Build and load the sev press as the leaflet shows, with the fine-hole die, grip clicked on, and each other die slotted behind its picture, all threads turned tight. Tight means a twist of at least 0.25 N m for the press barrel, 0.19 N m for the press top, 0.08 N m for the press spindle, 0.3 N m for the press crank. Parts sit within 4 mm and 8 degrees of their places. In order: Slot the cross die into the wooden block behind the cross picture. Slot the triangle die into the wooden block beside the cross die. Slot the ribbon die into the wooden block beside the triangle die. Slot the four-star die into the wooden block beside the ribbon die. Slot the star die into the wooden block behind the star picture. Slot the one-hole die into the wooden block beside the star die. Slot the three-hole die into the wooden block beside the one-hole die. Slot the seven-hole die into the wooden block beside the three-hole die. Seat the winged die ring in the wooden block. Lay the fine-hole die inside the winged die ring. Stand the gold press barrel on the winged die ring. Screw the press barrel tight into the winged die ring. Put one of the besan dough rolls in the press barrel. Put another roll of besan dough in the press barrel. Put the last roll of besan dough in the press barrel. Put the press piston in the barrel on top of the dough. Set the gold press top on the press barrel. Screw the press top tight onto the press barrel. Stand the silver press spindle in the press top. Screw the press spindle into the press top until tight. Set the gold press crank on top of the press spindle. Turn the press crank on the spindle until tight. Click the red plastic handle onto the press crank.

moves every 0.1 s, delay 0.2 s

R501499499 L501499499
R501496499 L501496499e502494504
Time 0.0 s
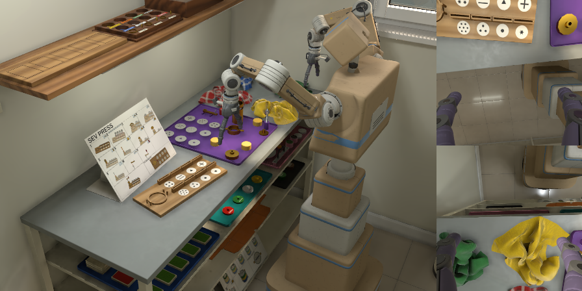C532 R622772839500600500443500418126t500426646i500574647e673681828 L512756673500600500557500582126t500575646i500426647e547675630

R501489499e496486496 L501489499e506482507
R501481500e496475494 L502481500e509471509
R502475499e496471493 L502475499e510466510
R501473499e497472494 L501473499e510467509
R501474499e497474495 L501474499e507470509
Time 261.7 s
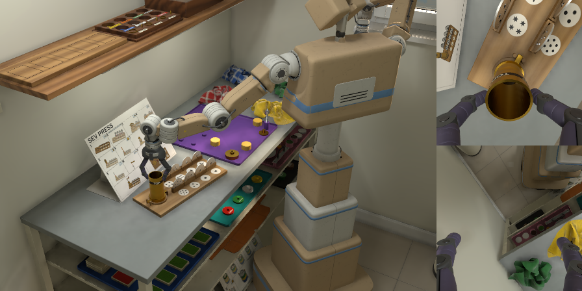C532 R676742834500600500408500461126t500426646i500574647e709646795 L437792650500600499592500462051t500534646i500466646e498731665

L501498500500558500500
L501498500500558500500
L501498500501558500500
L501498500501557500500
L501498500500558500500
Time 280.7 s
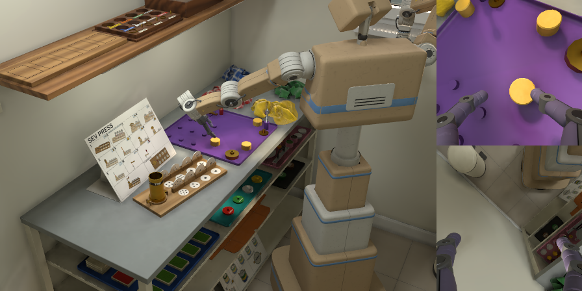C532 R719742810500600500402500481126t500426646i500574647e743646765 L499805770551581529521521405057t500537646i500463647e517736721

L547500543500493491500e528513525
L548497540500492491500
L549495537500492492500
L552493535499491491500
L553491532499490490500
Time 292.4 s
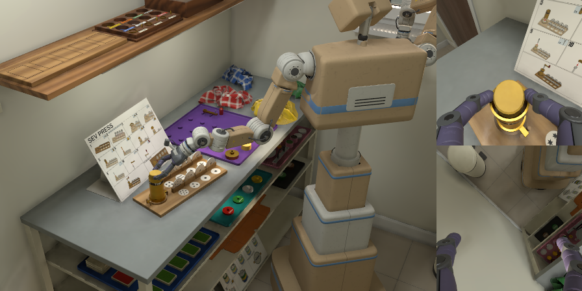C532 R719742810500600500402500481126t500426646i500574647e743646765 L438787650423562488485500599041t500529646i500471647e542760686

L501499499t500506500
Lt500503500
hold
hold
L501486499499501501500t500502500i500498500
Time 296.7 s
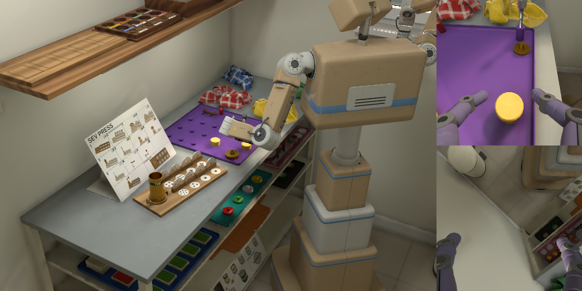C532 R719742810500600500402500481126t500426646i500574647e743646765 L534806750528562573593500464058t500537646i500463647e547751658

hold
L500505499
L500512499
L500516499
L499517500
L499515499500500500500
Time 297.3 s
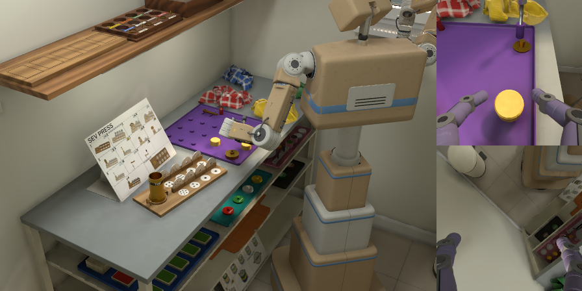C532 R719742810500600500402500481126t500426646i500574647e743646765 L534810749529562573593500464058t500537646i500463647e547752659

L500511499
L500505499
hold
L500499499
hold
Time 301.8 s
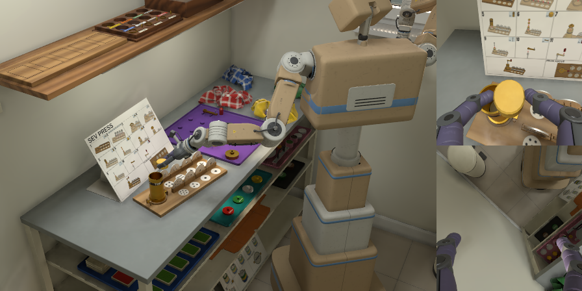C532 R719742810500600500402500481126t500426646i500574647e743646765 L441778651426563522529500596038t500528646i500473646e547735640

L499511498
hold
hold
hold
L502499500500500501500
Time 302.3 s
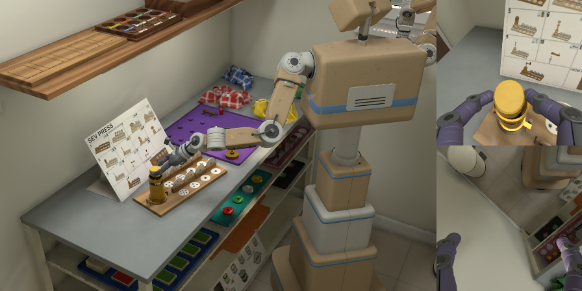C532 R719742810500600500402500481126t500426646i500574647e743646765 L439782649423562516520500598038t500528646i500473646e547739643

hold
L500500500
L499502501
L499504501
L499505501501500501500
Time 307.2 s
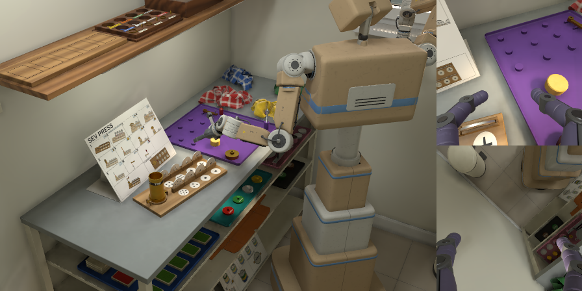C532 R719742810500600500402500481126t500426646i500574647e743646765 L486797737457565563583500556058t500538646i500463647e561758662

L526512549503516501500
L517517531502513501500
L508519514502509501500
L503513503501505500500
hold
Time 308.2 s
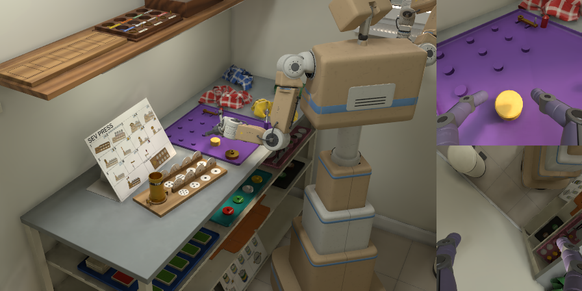C532 R720742810500600500402500481126t500426646i500574647e743646765 L497807759474562574595500532058t500538646i500463647e558762672

L498518500
L499516499
L500512499
L500506499
L500501499
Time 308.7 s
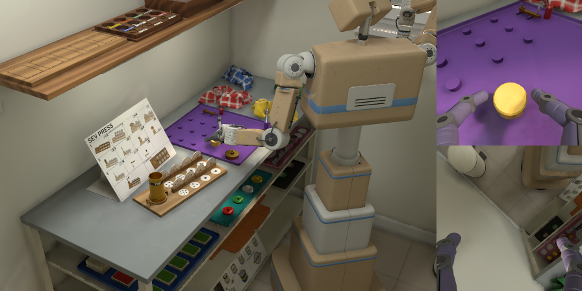C532 R719742810500600500402500481126t500426646i500574647e743646765 L496816759475561575595500532058t500538646i500463647e558763675

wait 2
L501499499t500495500i500505500
L501499499500500499500
Lt500495500i500505500
Lt500495500i500505500
Lt500495500i500505500
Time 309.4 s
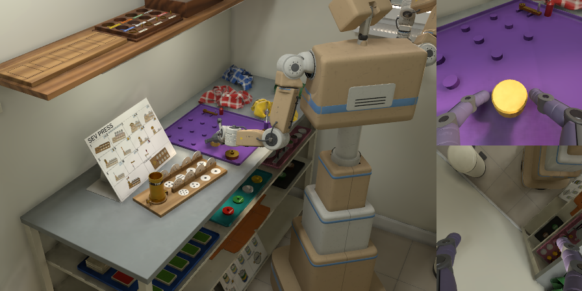C532 R719742810500600500402500481126t500426646i500574647e743646765 L497816759475561575595499532048t500532646i500468647e558763675

Lt500499500i500501500
Lt500497499i500505499
Lt500495499i500509498
L501496499
L501484499t500494499
L499472497500499500500
L490466485499493501500t500495499
L481467470497486502500
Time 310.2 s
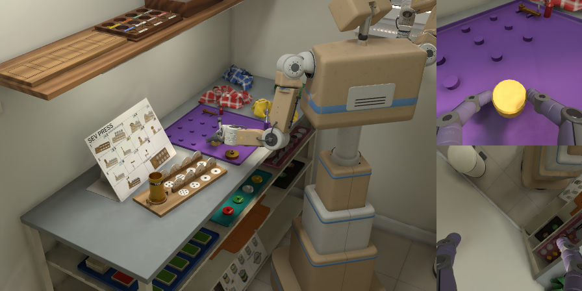C532 R719742810500600500402500481126t500426646i500574647e743646765 L497812759475561575595499533042t500530646i500471646e558762673

L474472459498484502500
L471478453499486501500
L470482450499488501500
L470484450499488501500
L471484448500488501500
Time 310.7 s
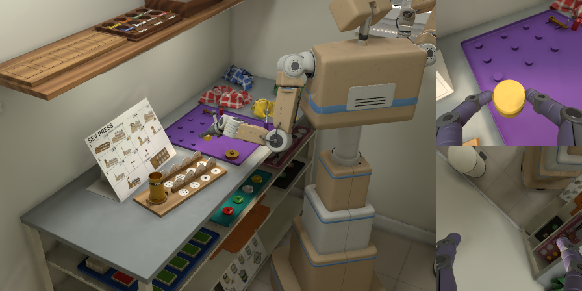C532 R720742810500600500402500481126t500426646i500574647e743646765 L483797737456563563583503555041t500529646i500472646e560758663

L473485448500489501500
L473485446500489501500
L474485447500489500500
L475485447500489500500
L475485447500489501500
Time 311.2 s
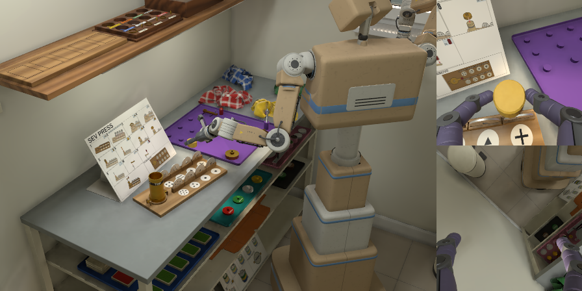C532 R719742810500600500402500481126t500426646i500574647e743646765 L467790709443563553570504571040t500529646i500472646e557751652

L476486446501488501500
L476485445501488500500
L477485446501488500500
L477485446500487500500
L478486446500487500500
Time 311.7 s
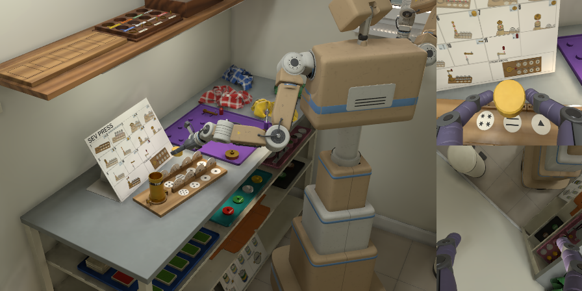C532 R719742810500600500402500481126t500426646i500574647e743646765 L453782680433562541553502584039t500529646i500472646e553743645

L477487447501486501500
L477491448501483501500
L480496454501482500500
L487506470501485500500t500495499
L495514487501490500500
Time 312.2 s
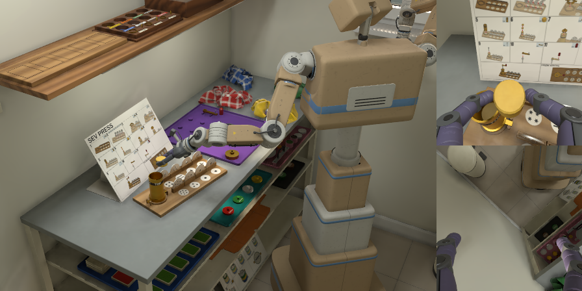C532 R719742810500600500402500481126t500426646i500574647e743646765 L440778652424561522529500596039t500528646i500473646e547737641

L500511497500494500500
L502503500
hold
hold
L500502501
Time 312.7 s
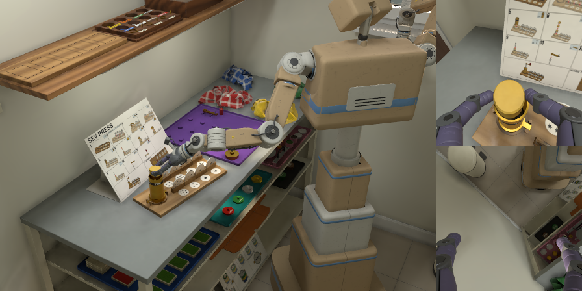C532 R719742810500600500402500481126t500426646i500574647e743646765 L439782649423561515519500598039t500528646i500472646e548740644

L498505502501500500500
L499507501
L500507500
L501507500
L501506500
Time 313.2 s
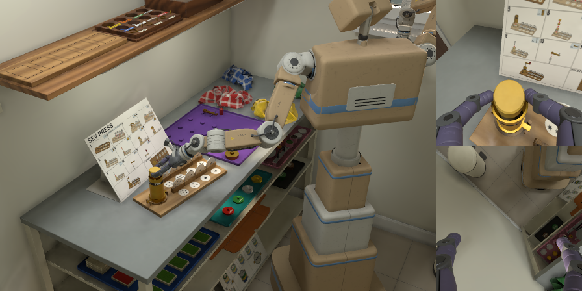C532 R719742810500600500402500481126t500426646i500574647e743646765 L438785649423561516519499598038t500528646i500472646e547741645

hold
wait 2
Lt500498500i500503500
Lt500501500i500501500
Lt500502500i500498500
Lt500504500i500496500
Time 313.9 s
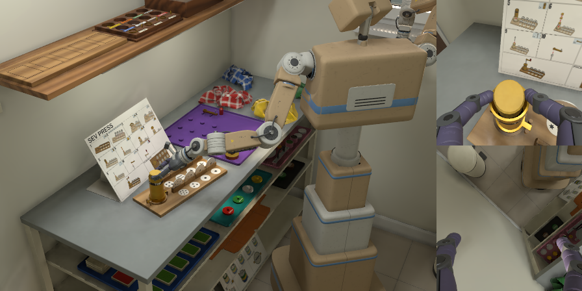C532 R719742810500600500402500481126t500426646i500574647e743646765 L438787650423561516519499598040t500528646i500472646e547741645

Lt500507500i500492500
Li500494500
L501499499
hold
hold
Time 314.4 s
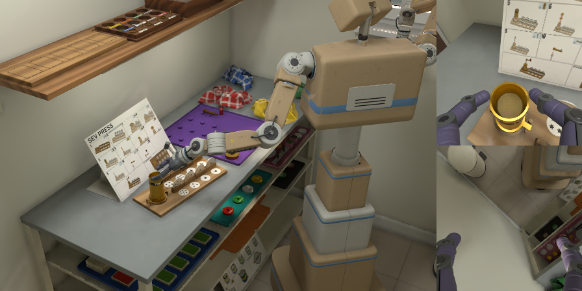C532 R719742810500600500402500481126t500426646i500574647e743646765 L438787649423561516519499598054t500536646i500465646e547741645

hold
L501486500500502500500t500488500i500512500
L503474503499504499500
L512477516497512497500t500489500i500511500
L521485530495521495500t500494498i500508498
L529493542495522494500t500498500i500503500
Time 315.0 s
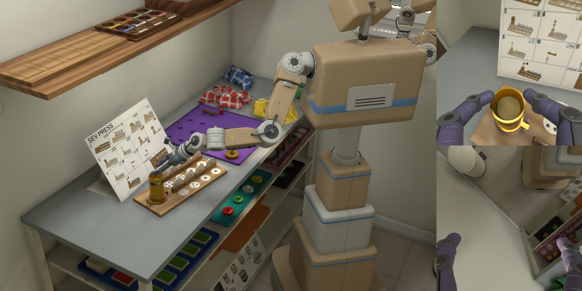C532 R719742810500600500402500481126t500426646i500574647e743646765 L441780654427564523531502595030t500523646i500476646e547738642

L533499548496519495500t500494499i500509498
L535503549497517496500t500501501i500499501e509502498
L535505549497515496500t500501501i500498501
L536506550497514496500
L537507550498513497500t500501500
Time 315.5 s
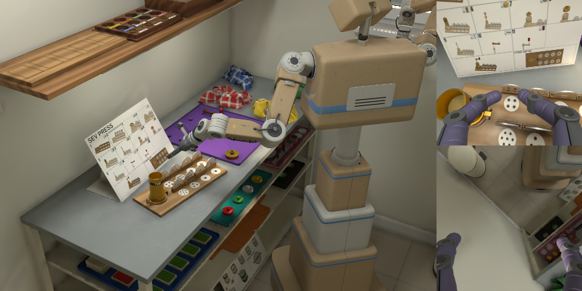C532 R719742810500600500402500481126t500426646i500574647e743646765 L457780677441571537557505582025t500521646i500480646e551737640

L538508549499513497500
L538508549499512497500
L538508548499512497500
L538508546499512497500
L538508546499511498500
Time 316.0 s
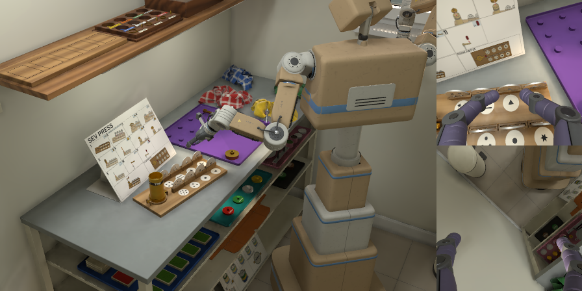C532 R719742810500600500402500481126t500426646i500574647e743646765 L479785706455576546575505565027t500522646i500479647e554743644

L539508546499511498500
L539508544499511498500e496509511
L540508544500511498500e492505508
L541508543500510498500e493508512
L542508542500510497500e496514520
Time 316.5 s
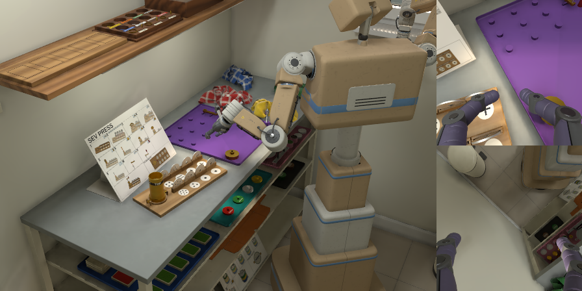C532 R719742810500600500402500481126t500426646i500574647e743646765 L499790729465578552586505551027t500522646i500479647e553748650

L542507542501511498500e500517525
L543507543501511498500e503518527
L543507542501510498500
L543506540501510499500
L544506540502510499500
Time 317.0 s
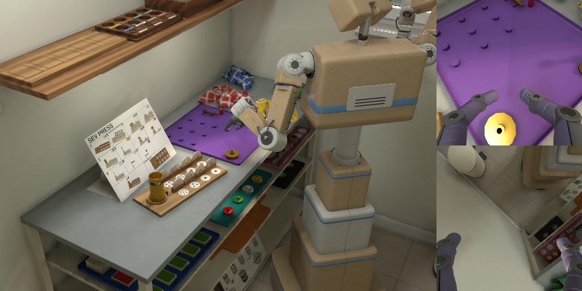C532 R719742810500600500402500481126t500426646i500574647e743646765 L524795755479579558595501532027t500522646i500479647e554757663

L544506539502510499500
L545507538503511499500
L544507538504512499500
L544510537505513500500
L539513533507513501500
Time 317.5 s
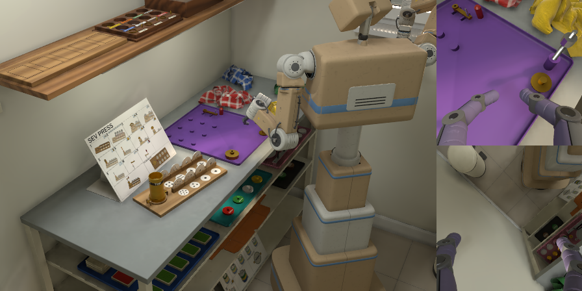C532 R720742810500600500402500481126t500426646i500574647e743646765 L546799774491577563599499515027t500522646i500479647e570765678

L526517520507511502500
L510518507505507502500
L501512500
L499504498
L499500498501500500500
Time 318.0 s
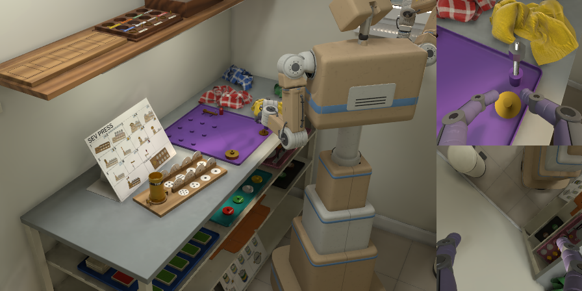C532 R720742810500600500402500481126t500426646i500574647e743646765 L559807785501571570600501498027t500522646i500479647e577765680

hold
L499499499
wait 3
L499500499
hold
L499499499
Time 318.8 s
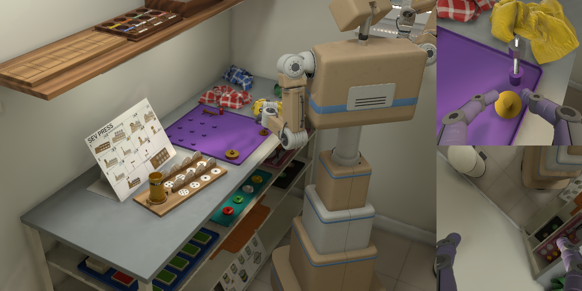C532 R720742810500600500402500481126t500426646i500574647e743646765 L559807785501571571600501498027t500522646i500479647e577765679

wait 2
L498505499500500499500
L497512499
L497515499
L497516498
L498514498
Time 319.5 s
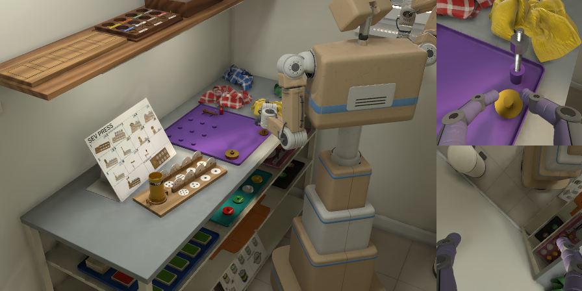C532 R720742810500600500402500481126t500426646i500574647e743646765 L558811785501571571600500498027t500522646i500479647e576765680

L499512499
L499506499
hold
hold
hold
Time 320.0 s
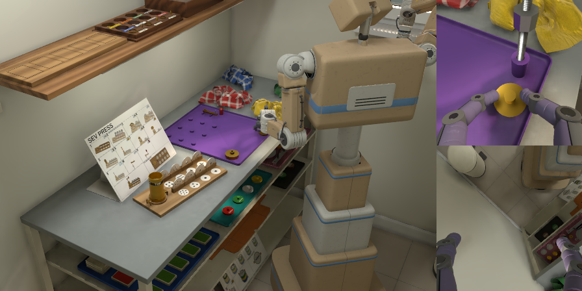C532 R720742810500600500402500481126t500426646i500574647e743646765 L557817785501571571600500498027t500522646i500479647e576765680

L501499499t500495500i500505500
hold
L501499499t500495500i500505500
Lt500495500i500505500
Lt500495500i500505500
Lt500495500i500505500
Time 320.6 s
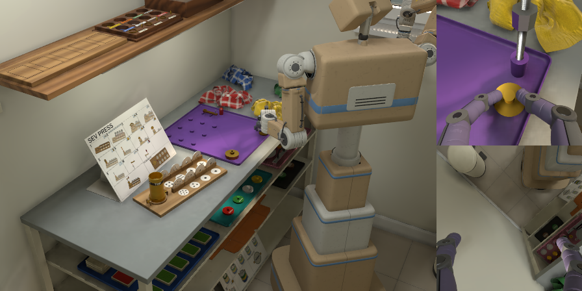C532 R720742810500600500402500481126t500426646i500574647e743646765 L558817785501571571600500498014t500515646i500484647e576765680

Lt500498499i500504498
Lt500495497i500509496
Lt500492496i500513494
L499495499
L500490499t500492497i500513495
L500486499
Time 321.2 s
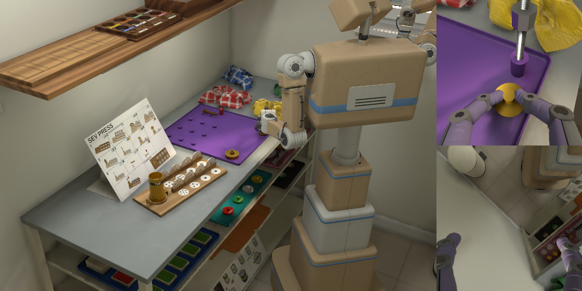C532 R720742810500600500402500481126t500426646i500574647e743646765 L558816785501571571600500498011t500514646i500486646e576765680

L500484499i500512495
L499485499
L499489499
L499493499
hold
